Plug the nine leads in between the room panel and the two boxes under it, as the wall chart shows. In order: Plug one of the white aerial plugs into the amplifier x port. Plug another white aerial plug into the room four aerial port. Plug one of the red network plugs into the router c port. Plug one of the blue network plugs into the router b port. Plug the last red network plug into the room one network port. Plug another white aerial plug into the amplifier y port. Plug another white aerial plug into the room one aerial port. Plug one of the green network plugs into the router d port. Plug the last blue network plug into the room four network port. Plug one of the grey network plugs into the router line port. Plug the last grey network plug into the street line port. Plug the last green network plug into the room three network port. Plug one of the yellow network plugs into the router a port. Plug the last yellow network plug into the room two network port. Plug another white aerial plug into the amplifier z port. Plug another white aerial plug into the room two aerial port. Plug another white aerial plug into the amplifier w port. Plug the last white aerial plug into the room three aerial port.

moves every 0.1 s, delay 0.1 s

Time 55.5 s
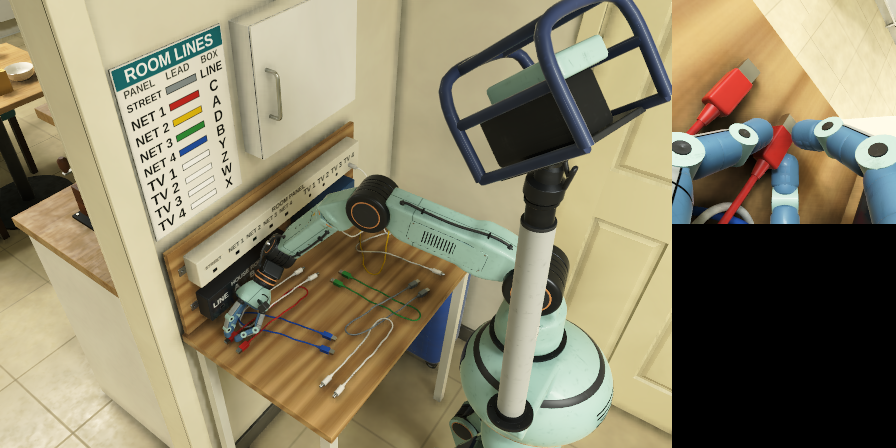C541 R432799488449565443414466539016t500483647i511506647m486509647e521698497

Ri496498500
Ri496497500
Ri495497500
Rt500501499i499499499m501499499
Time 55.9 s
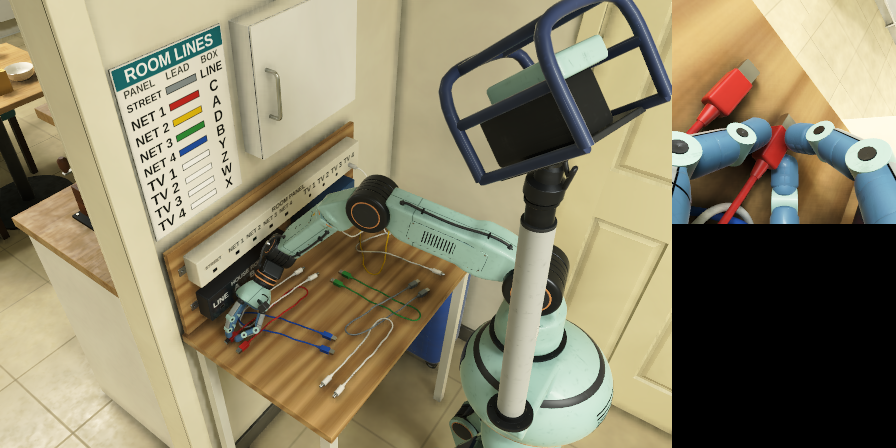C541 R432799488449565443414466539013t500482647i507504647m486509647e521698497

Rt500504498i496498496m505496497
Rt500505498i495498496m506496497
R500498500t500506498i494497496m507495497
R500496500t500506498m508495496
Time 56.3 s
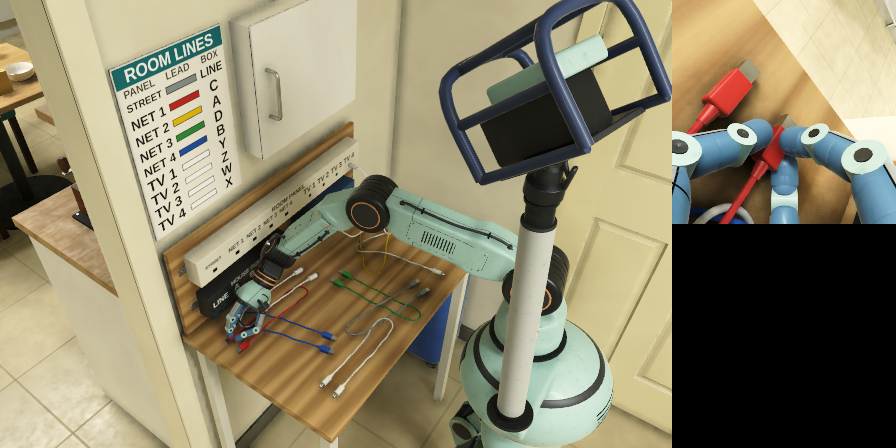C541 R432799488449565443414466539009t500484646i505503645m487508646e521698497

R501494500t500507497i495497497
R501492500m509494495
R500488500
R500487500i495496497
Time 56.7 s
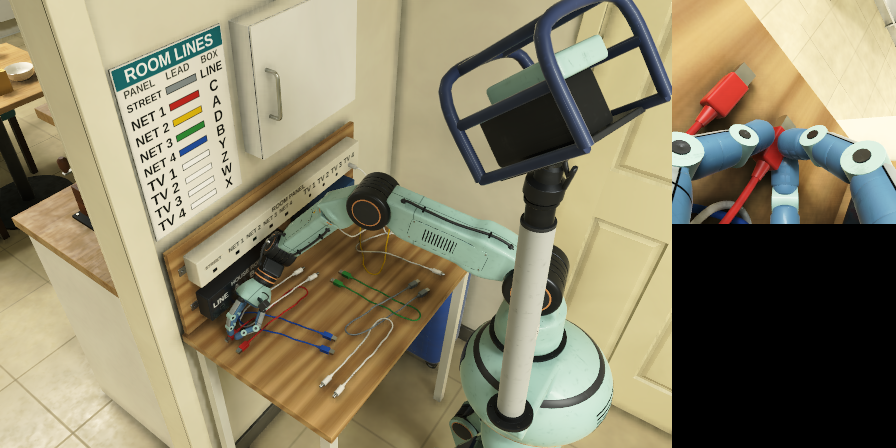C541 R432797488449565443414466539007t500484646i504502644m488508646e521696497

R500491500t500507497m509493495
hold
hold
hold
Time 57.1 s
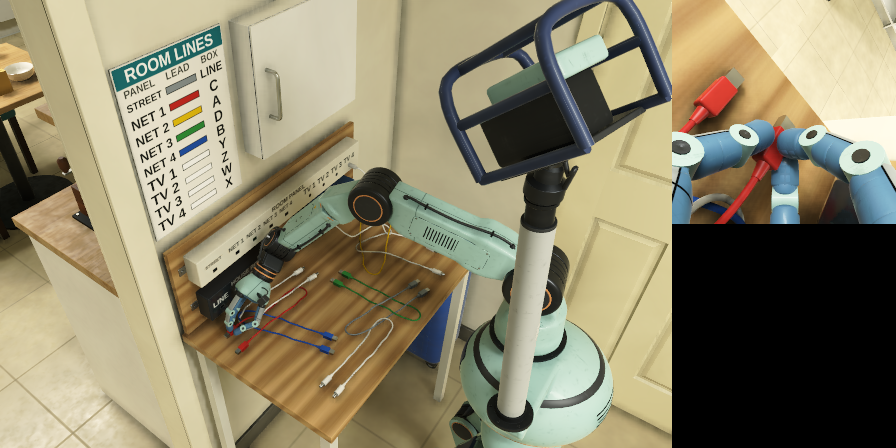C541 R432793488449565443414466539007t500484646i504502644m488508646e522693497

hold
R504495505500501500500t500508496m510493494
R509490510500503500500
R512487512500508501500t500509496i494497497m510492494
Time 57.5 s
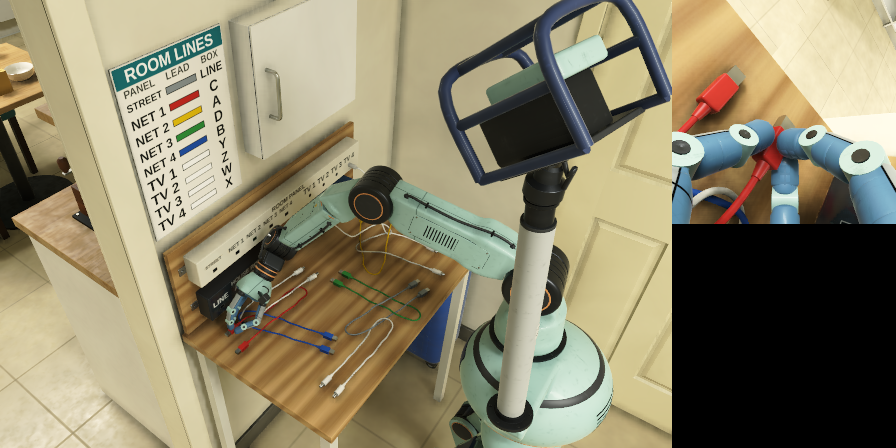C541 R433792489448565444415466540007t500484646i504502644m488508646e522692497

R513486513499512501500
R514486514499515501500
R515487515499517501500
R515489514499518501500
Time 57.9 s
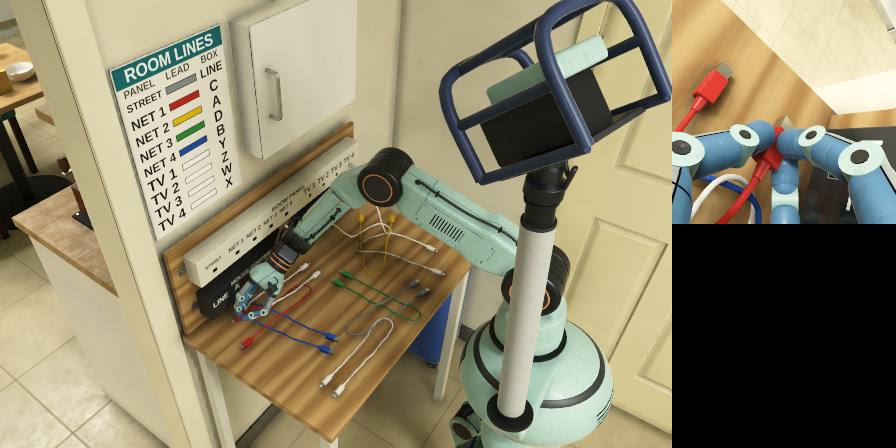C541 R439785496435563456427465559007t500485646i503502645m488508646e528678498

R514492513499518501500i495496496m511491493
R514494513500518502500
R514495513500518502500t500510495i494496496
R513497513500518502500
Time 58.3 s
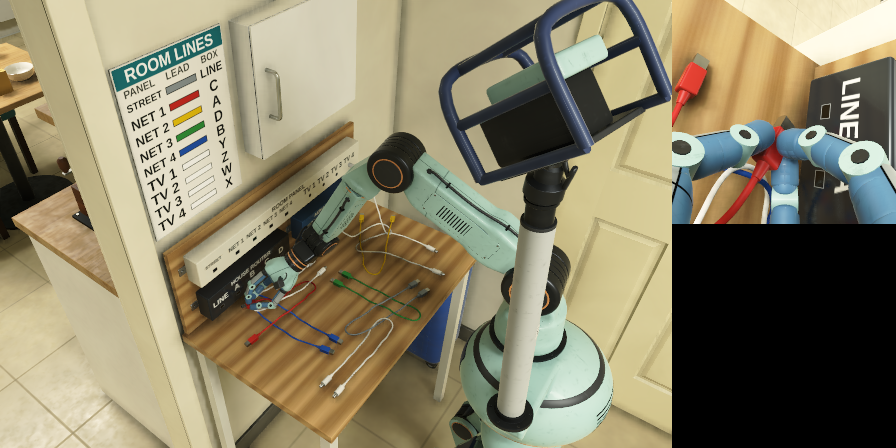C541 R444782502425561473444464574006t500485646i503502644m488508646e532671497

R513500512500519502500
R513501512500519501500
R512501512500519501500
R512501512500519502500i495496497m512490492
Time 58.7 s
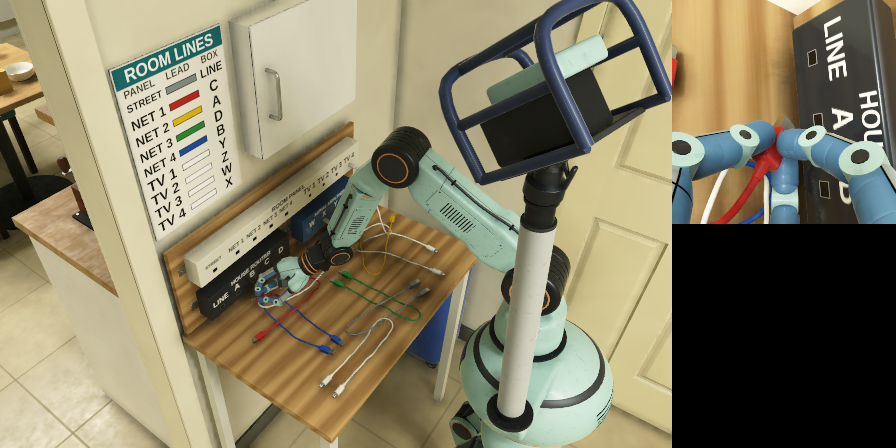C541 R450782508419559494467463587006t500485646i503502644m488508646e534666495

R512502512500519502500
R512502513501519502500
R513501513501519502500
R513501513501518502500
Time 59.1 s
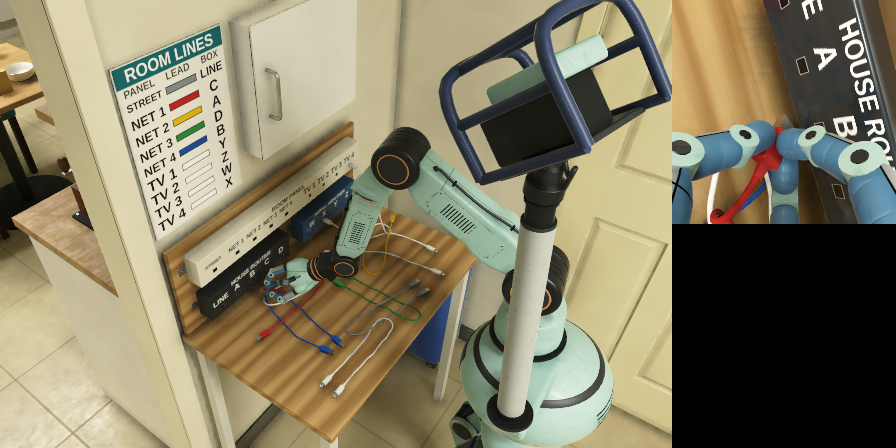C541 R456782515420556520497463593006t500485646i503502645m488508646e533665491

R513502514501518502500
R513502516501519502500
R511502518501519501500
R506503519501516501500
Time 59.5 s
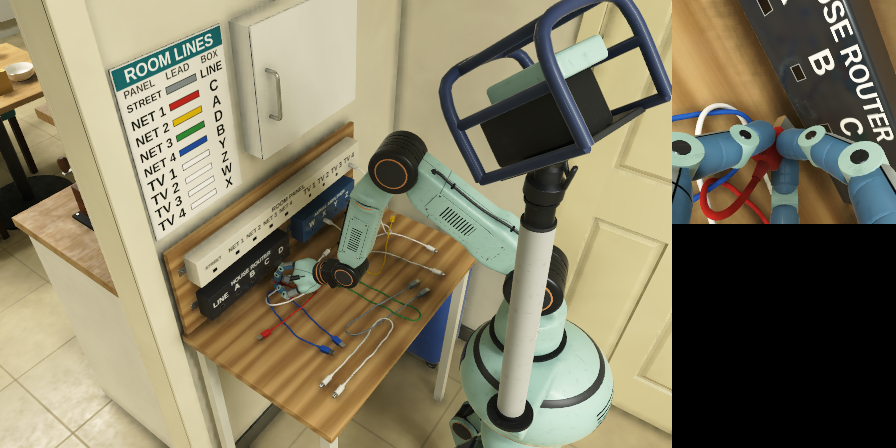C541 R462783522427554542523462589006t500485646i503502645m488508645e531665489

R500504519501513501500i496497497
R494503515501510501500
R491502511501507501500
R493502508
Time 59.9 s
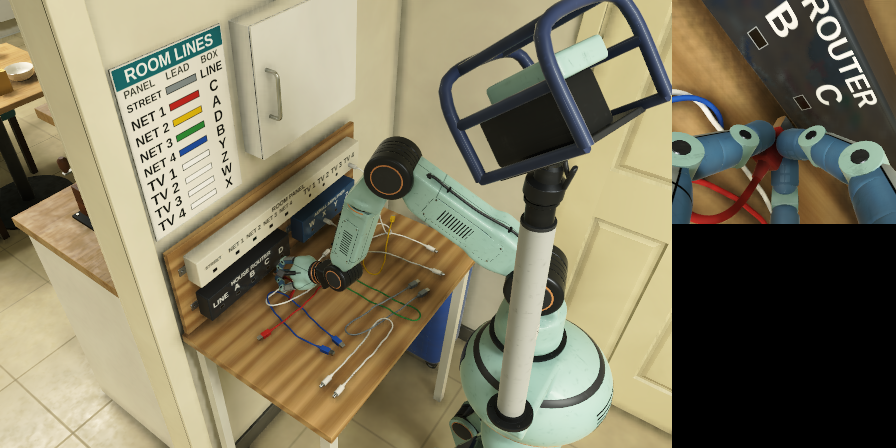C541 R461784529433552553536461585006t500485646i503502644m488508645e529668488

R495501505
R497500503
hold
R500500500
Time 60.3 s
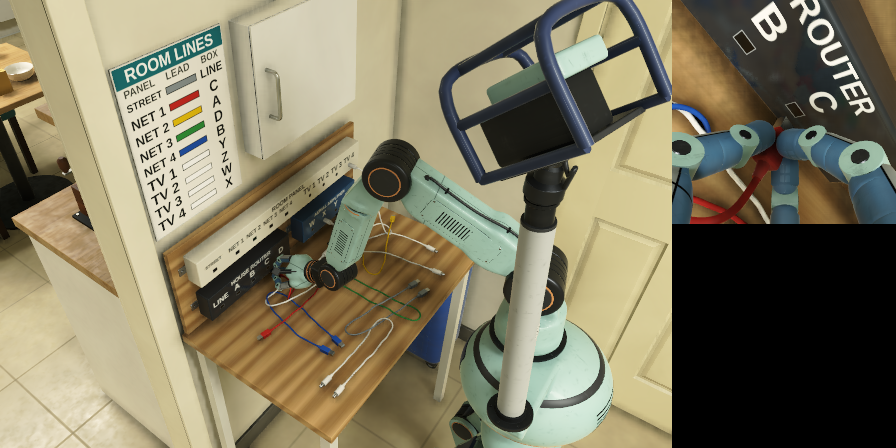C541 R459785531434552554538461584006t500485646i503502644m488508645e528670488

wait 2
R497499501502500500500
R495497502504500500500
R495499502
R496500502
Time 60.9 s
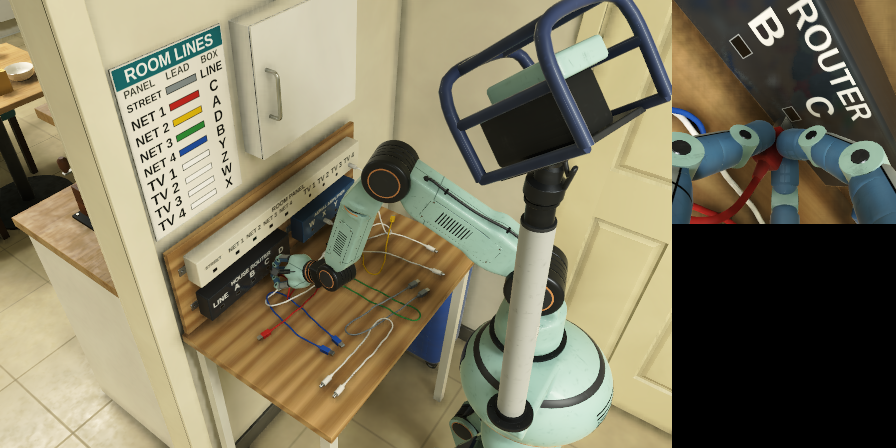C541 R458784531434550555538459583006t500485646i503502644m488508645e528670488

R498501503t500511495i496497498m511489492
R499501503
R498501502
R497501502
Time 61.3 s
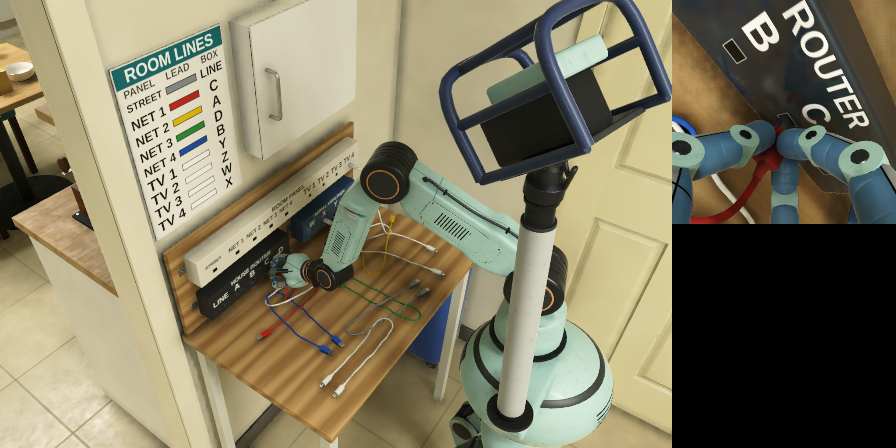C541 R457784533434550556538458583006t500485646i503502645m488508645e527671488

R497500502
R497500502
hold
hold
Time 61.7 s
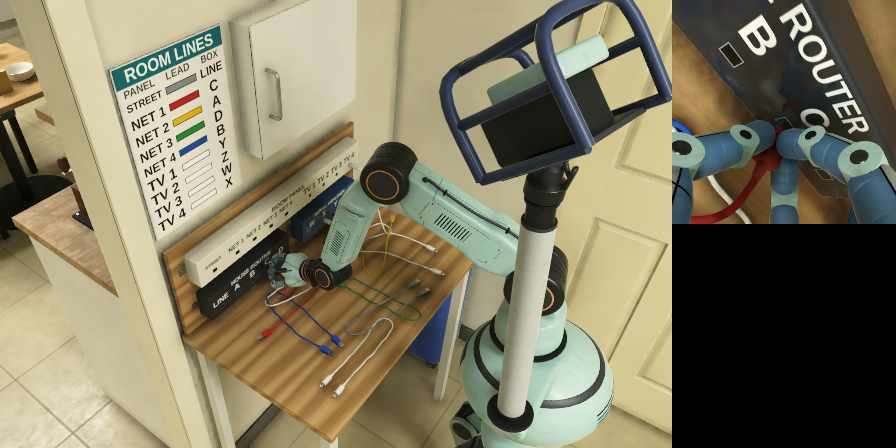C541 R456784533434550556538458583006t500485646i503502645m488507645e527671488

R498501503
R496501504
R496501504
R496502503
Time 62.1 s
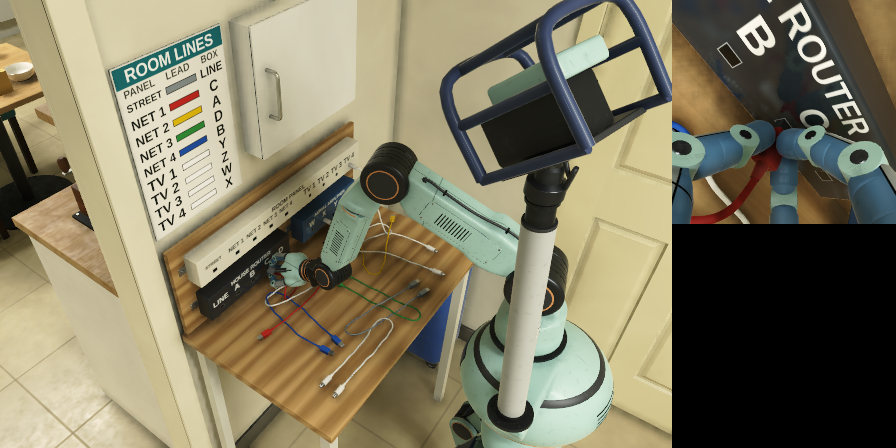C541 R455784534434550556538458583006t500485646i503502645m488507645e527672489

hold
hold
R499501501t500508495i497498498m509492494
R501500500t500503498i499499499m503497498
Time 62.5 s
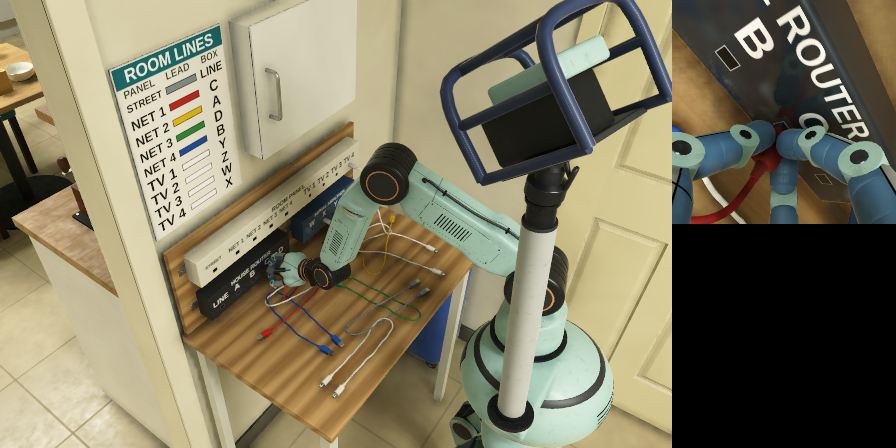C541 R455784534434550556538458583006t500485646i503502645m487507645e527672489

R503501498500499499500t500499500i501501500m499500500
R505502496501498499500t500497500i503502500m497501500
R507502495501496499500t500496500i504502500m496502500
R508502495500496499500
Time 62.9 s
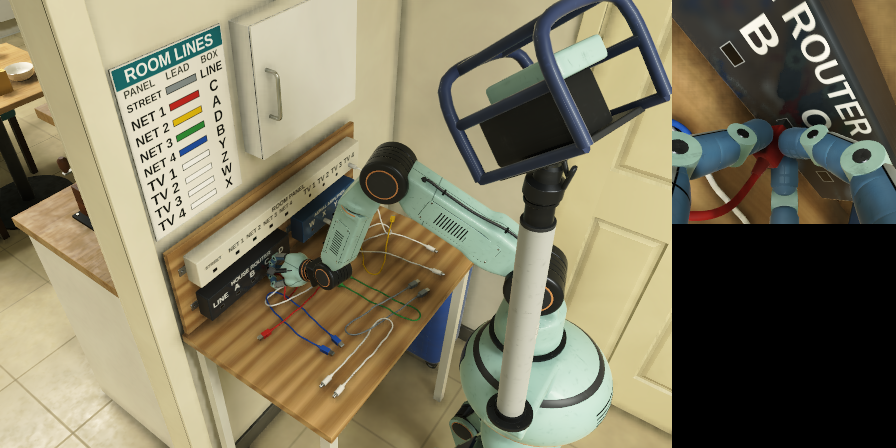C541 R456785533433550555535457583011t500482646i505503645m486508646e527671489

R506501496500497500500t500498500i502501500m498501500
R503501497501498500500m501500500
Rt500502500m501499500
R501501500500499500500
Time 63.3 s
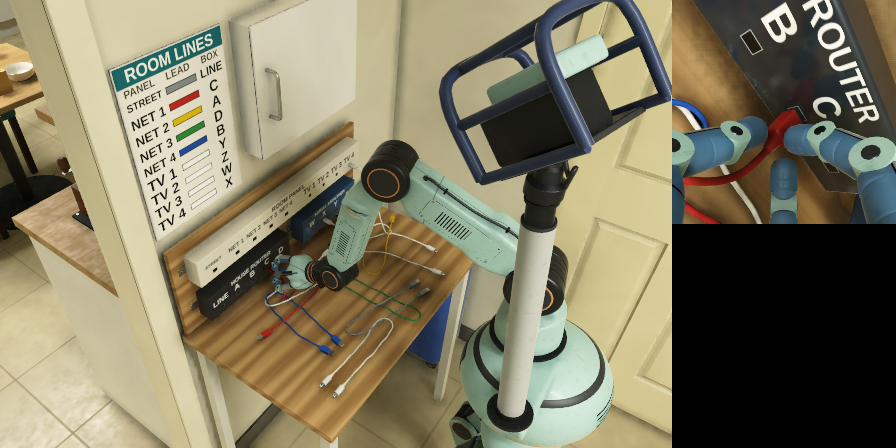C541 R459785531431550552532456584017t500480646i508505645m483509646e528671490

hold
hold
R499500498t500503501i502502501m503499501
R499500497
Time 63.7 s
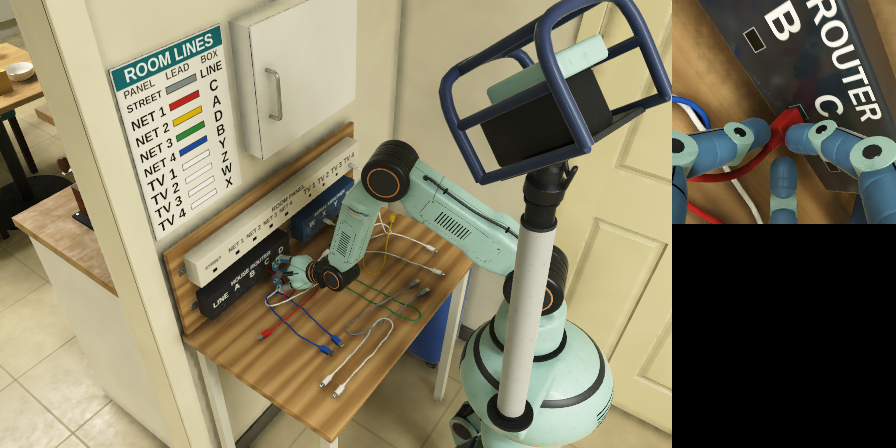C541 R459786531431550552531456584015t500482646i509505645m484509646e528671490

Rt500504501i502501501
Rt500505500m504498500
R500499502t500505500m504497500
R501499503t500501500m504497500
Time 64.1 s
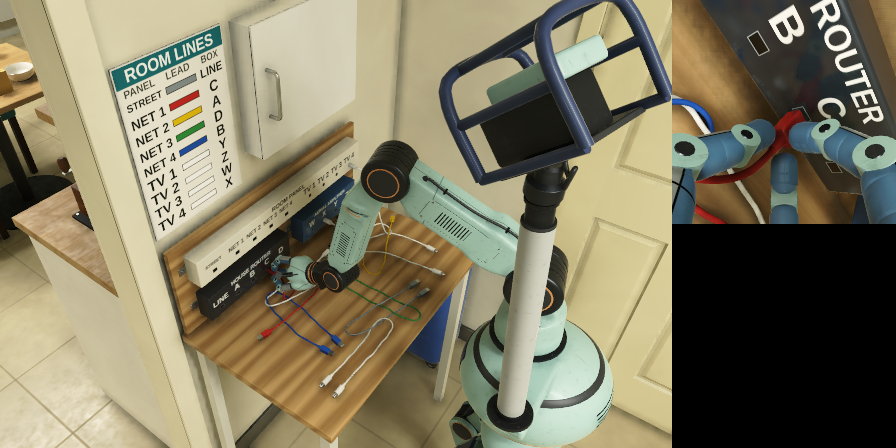C541 R459786530431550552531456584012t500485647i511506646m487508647e528671489

R500499504m502499500
R498499505t500507497i493496497m507496496
R497499505
R495499506
